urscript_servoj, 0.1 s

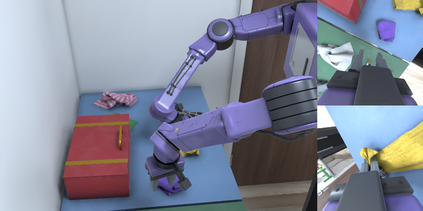R joints 81 0 50 54 -19 -92 -23, 432 -29 27, -55 -1 -83, 83 1 -55, 9. L joints 122 45 27 101 -49 -43 -23, 516 264 138, 12 -23 -97, -89 -47 0, 40. Torso joints 822. Base. Camera 435 950 890, 10 -82 -57, -99 -11 -2
servoj([1.4167, -0.0007, 0.8802, 0.9426, -0.3256, -1.6120, -0.4054]) # right
rq_move(229) # right
servoj([2.1360, 0.7866, 0.4628, 1.7702, -0.8473, -0.7434, -0.4011]) # left
rq_move(146) # left
set_torso([0.822])
set_base([0.000, 0.000, 0.0000])

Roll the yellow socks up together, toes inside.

servoj([1.4770, 0.0457, 0.8764, 1.0931, -0.4937, -1.4317, -0.3812]) # right
rq_move(189) # right
servoj([2.1323, 0.7851, 0.4632, 1.7687, -0.8488, -0.7403, -0.4017]) # left
set_torso([0.823])
set_base([0.000, 0.000, 0.0005])
